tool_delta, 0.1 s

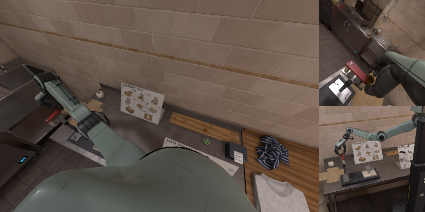R -671 560 411, -3 100 2, -99 -4 15, 40, tips 20 26 149, 31 86 150, 8 86 150, -13 48 79. Base. Head 24 53. Camera 913, 0 80 60, 100 0 0

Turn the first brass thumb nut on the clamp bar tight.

R502500500500500500499t500500500i500500500m500500500r500500501 B500500500
